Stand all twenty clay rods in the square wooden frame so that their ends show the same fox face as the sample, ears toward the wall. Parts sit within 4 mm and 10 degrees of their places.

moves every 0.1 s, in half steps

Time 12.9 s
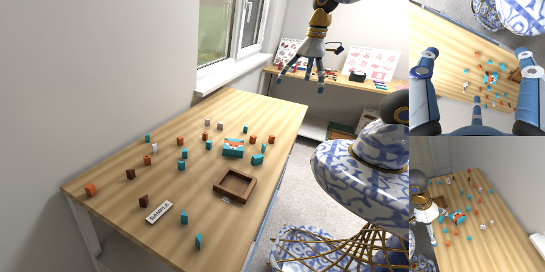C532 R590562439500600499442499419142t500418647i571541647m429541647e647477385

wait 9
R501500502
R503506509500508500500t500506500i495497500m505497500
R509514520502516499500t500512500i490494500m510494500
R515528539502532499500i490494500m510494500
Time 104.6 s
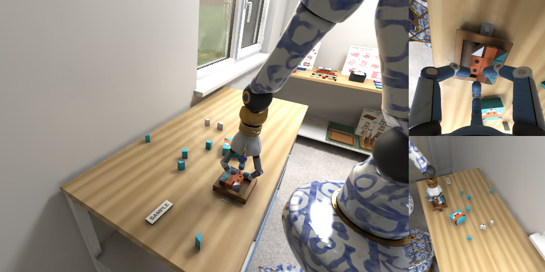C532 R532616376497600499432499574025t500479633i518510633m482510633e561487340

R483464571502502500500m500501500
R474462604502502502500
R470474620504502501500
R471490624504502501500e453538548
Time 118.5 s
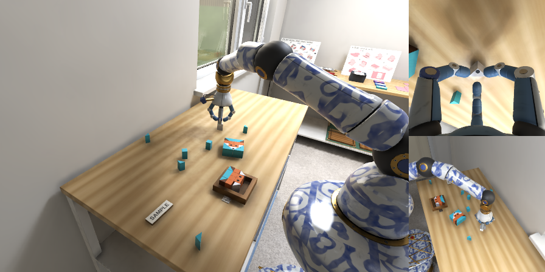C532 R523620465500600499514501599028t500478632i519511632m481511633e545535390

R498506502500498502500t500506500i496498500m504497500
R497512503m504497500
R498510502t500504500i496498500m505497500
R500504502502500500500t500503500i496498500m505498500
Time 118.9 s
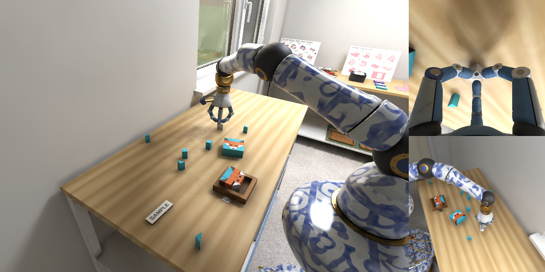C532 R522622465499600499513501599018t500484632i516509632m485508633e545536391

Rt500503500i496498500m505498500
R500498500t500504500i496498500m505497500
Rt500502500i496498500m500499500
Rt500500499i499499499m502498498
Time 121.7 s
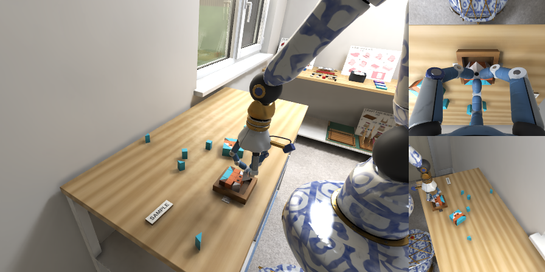C532 R537610370500600500413500450012t500485632i513507633m489507633e575481341

R502500500
hold
hold
hold
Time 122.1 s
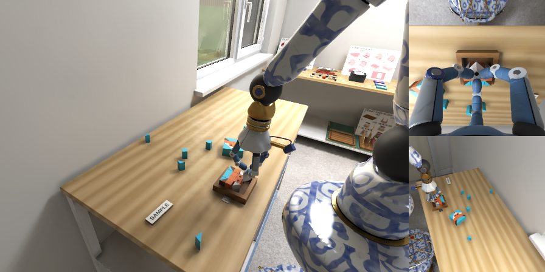C532 R537610370500600499413500451012t500485632i513507633m489507633e575481341

R502502498499502504500
R503506495500502510500
R502512498
R500516500
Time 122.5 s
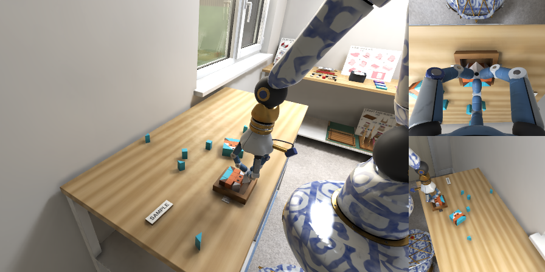C532 R537612369496600500413496451012t500485632i513507633m489507633e576481341

R494520501i498498498
R492522502
R494524501
R498524500
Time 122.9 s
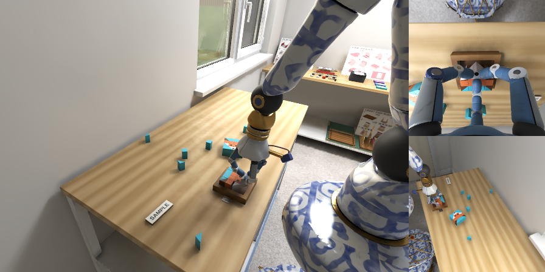C532 R536616370496600500413496451012t500485632i513507632m489507633e571483343

R502520500
R500516502e482508504
hold
R500502500
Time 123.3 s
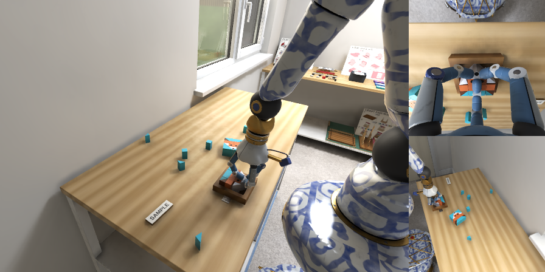C532 R536619370496600500413496451012t500485632i513507632m489507633e567485345

hold
R500500500
Ri498499499m502499499
R500502500t500501500i499500500m501500500
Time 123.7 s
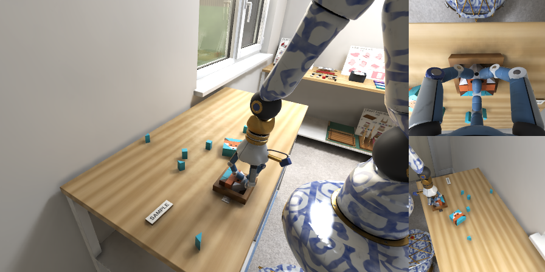C532 R536619370496600500413496451012t500485632i513507632m489507633e567485345

R500502500t500499500i501500500m499500500
R500502500t500498500i501501500m499501500
R500500500t500497500i502501500m498501500
R500494500t500494500i506504500m493504500
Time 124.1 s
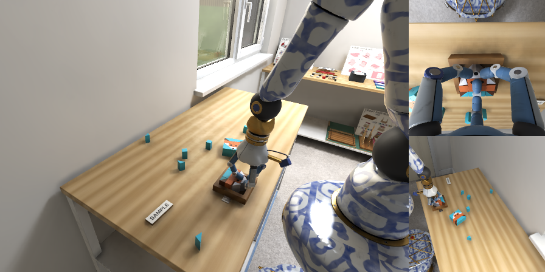C532 R536620370496600500413496451015t500483633i514507632m487507633e567485345

R498486502t500491500i509505500m490506500
R493478516500498500500
R485470534500494500500
R468466567502488500500i502502500m498501500
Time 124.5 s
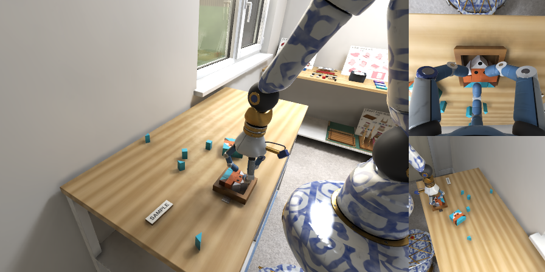C532 R534615375496600500414496449034t500475632i522512632m478513633e569484344

R454468597502482498500
R449482610501478496500
R448494612502478498500
R447502610502480498500
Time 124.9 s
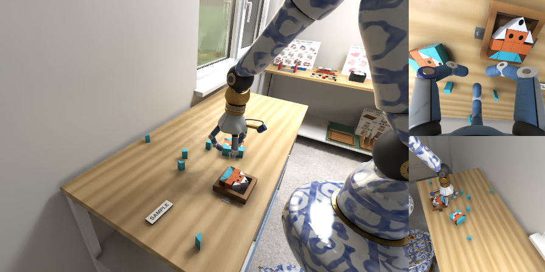C532 R523611397498600499423498436035t500475633i522513632m478513633e562489353

R448508612502480498500
R446524613502478500500e446564568
R448538606502480500500
R461540581502484500500
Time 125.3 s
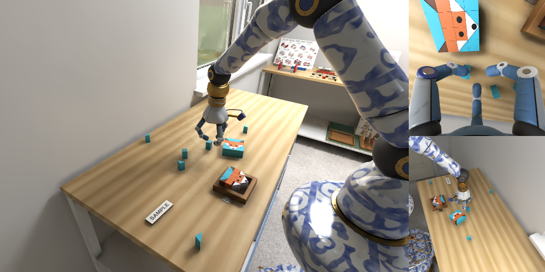C532 R512617420500600499433499426035t500475633i522513632m478513633e551502367

R477534552502490502500
R489518523
R495506505
hold
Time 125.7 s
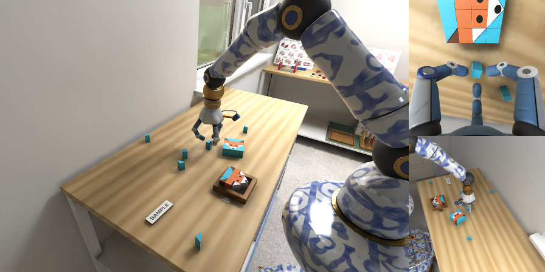C532 R510620424500600499435499424035t500475633i522513632m478513633e548508373

hold
R500506500t500504500i498499500m503498500
R500510498t500506500i496498500m505497500
R500508498
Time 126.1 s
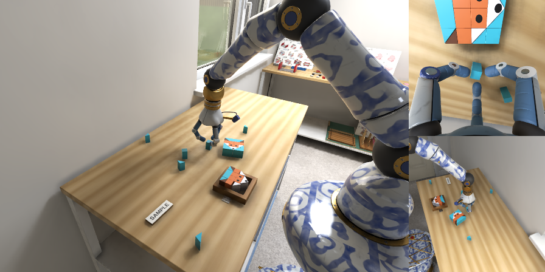C532 R510622424500600499435499424028t500479633i520512632m481511633e548508373

Rt500504500i496498500m505497500
Rt500503500i496497500m505497499
Rt500503500i496497500m505497499
Rt500503500i496497500m505497500
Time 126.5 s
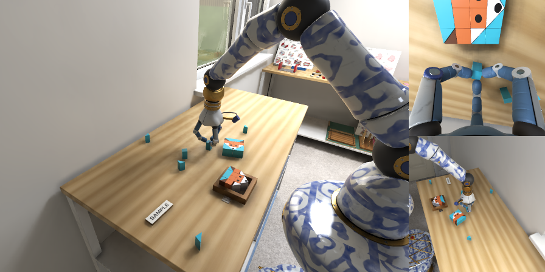C532 R510622424499600500435499424018t500482633i516509633m486508632e548508373

Rt500504500i496498500
Rt500500499i498499499m502499499
Rt500500498i497499498m502499497
hold
R502500498t500501499
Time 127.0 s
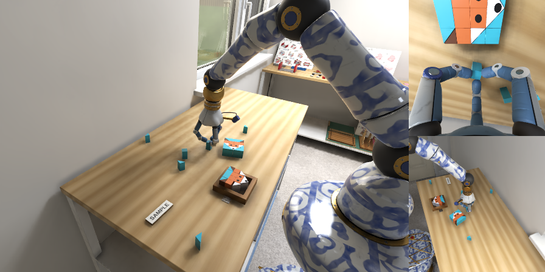C532 R510622424499600500435499424018t500482632i516509633m486507633e548508373

R505492487i498499498
R511482469
R523468437500502498500
R533456410500504498500
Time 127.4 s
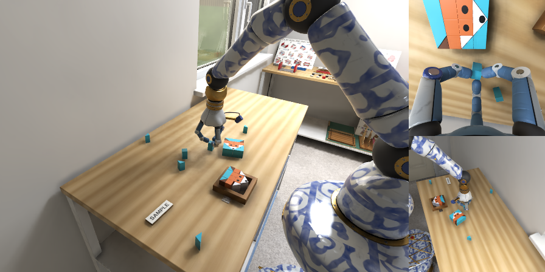C532 R512618417500600500435500424018t500482632i516509632m486507632e551503368

R538448395500504500500
R539446393500504498500
R539460393500506498500
R539476393498506498500
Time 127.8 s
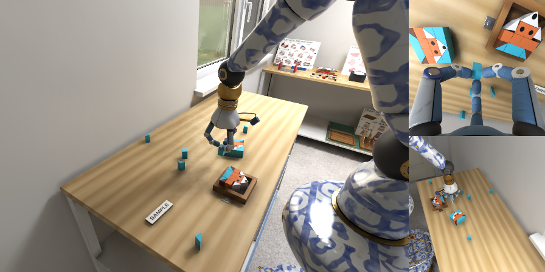C532 R520608396499600501432500426018t500482632i516509632m486507632e561489353

R539488393498504498500
R539496393498504498500
R539502393498504498500
R538508397498504498500
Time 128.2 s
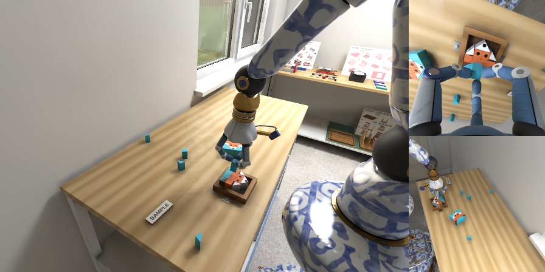C532 R529607373499600501430500429018t500482632i516509632m486507632e572482342

R529512422498504498500
R518514451
R507510478
R504504491
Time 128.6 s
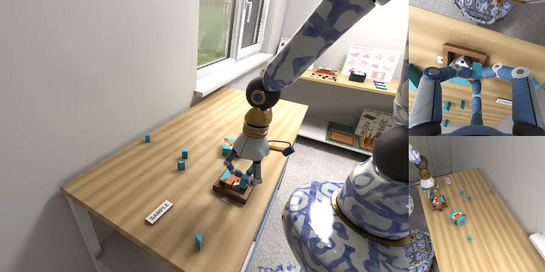C532 R533610362500600500429500430018t500482632i516509632m486507632e575481338

hold
hold
R497502503499502496500
R497508503499506494500
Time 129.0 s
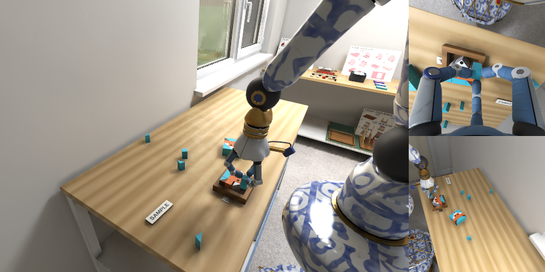C532 R533610362501600500428500430018t500482632i516509632m486507632e575481339

R496514501
R498518502
R499520506
R498522511
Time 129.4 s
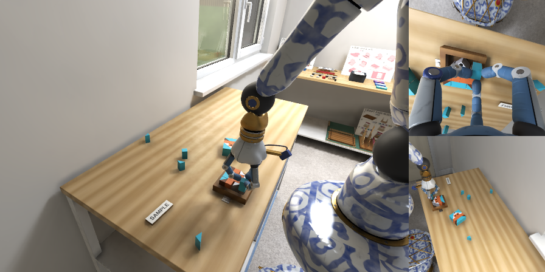C532 R533613362503600499427502432018t500482632i516509632m486507632e570483340

R498522509
R500522502e476510501
R502520498
R502516498
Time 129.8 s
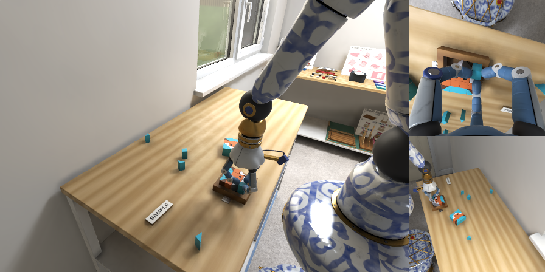C532 R533618363503600499427502432018t500482632i516509632m486507632e565485341

R500510498
hold
R500500500
hold
